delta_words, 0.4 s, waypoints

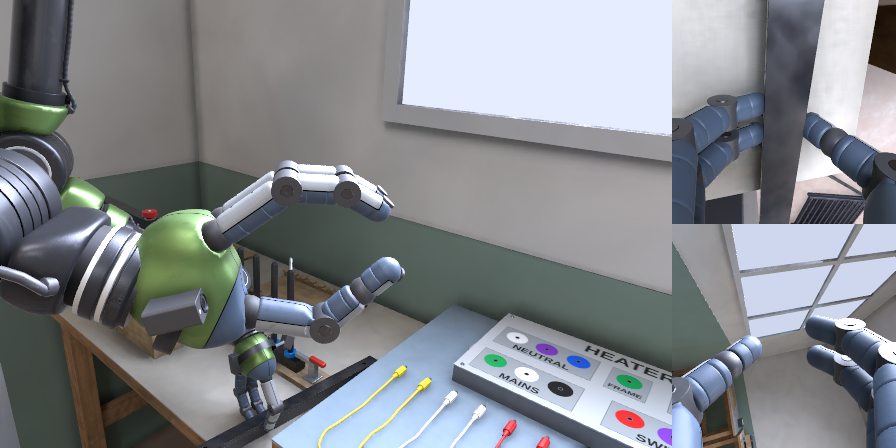R 25 111 285, 96 -25 7, -25 -97 -2, 30, tips 0 -24 146, 12 23 147, -12 23 147. L -105 597 671, 14 98 -15, 64 -20 -74, 21, tips 0 18 143, 12 -20 146, -12 -19 146. Base. Camera 619, 1 34 94, 100 -3 0

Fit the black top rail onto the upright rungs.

R right 1 tipaway 0t500500500i500500500m500500500 L left 12 near 7 cw 2 close 14t500482492i500517494m500517494 B500501500
